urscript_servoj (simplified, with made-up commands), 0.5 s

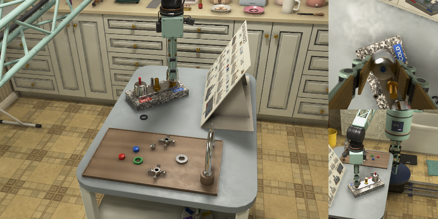R joints 10 72 45 0 63 65, 1084 -190 109, 0 0 -100, -97 -26 0, 49. Torso joints 290. Base. Camera -140 -466 765, 80 21 -56, 23 -97 -3
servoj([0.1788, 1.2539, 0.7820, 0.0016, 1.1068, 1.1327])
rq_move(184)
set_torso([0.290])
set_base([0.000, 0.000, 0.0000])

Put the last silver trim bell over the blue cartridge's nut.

servoj([0.1782, 1.2657, 0.7816, 0.0017, 1.0938, 1.1332])
rq_move(198)
set_base([0.000, 0.000, -0.0001])
